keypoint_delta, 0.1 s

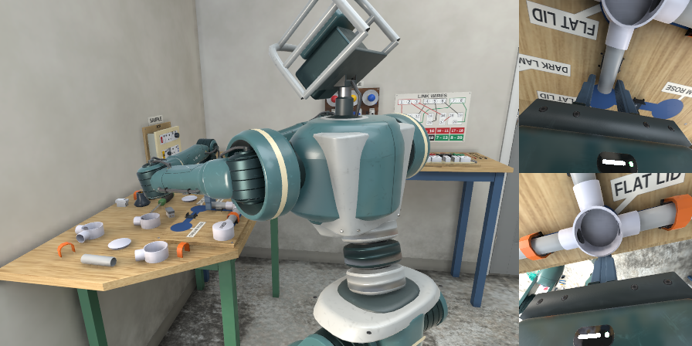R -39 397 1015, 0 100 0, 20 0 98, 0. L -191 396 1046, -1 100 0, -19 0 -98, 36. Base. Camera 1277, -1 26 96, 100 4 0

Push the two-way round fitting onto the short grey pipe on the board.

R501500499500500501500500501 L500500500500500499500500499 B500500500
